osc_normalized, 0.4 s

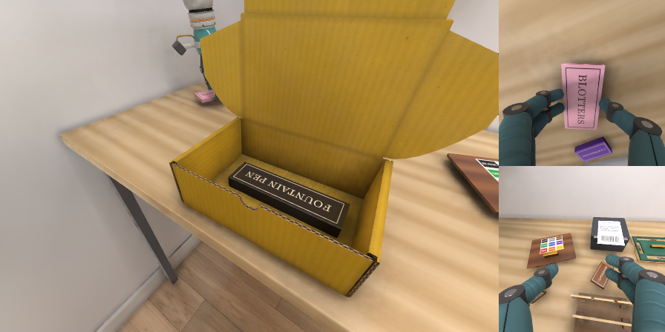R 451 -319 948, 80 13 -58, 15 -99 -1, 69, tips 0 -44 145, 12 43 147, -12 42 146. L 611 445 832, 7 -4 -100, 41 91 -1, 50, tips 0 34 145, 12 -33 146, -12 -33 146. Base. Head 34 39. Camera 184 48 1028, 64 43 -63, 55 -83 0

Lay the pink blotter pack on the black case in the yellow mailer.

[0.000, 0.000, 0.000, 0.000, 0.000, 0.000, -0.10, 0.000, 0.000, 0.000, 0.000, 0.000, 0.000, 0.000, 0.000, 0.000, 0.000, 0.000, 0.000, 0.000, 0.000, 0.000, 0.45, 0.000, 0.000, 0.000, 0.000, 0.000, 0.000, 0.000, 0.000, 0.000, -0.514, -0.012, -0.003, 0.000, 0.000]
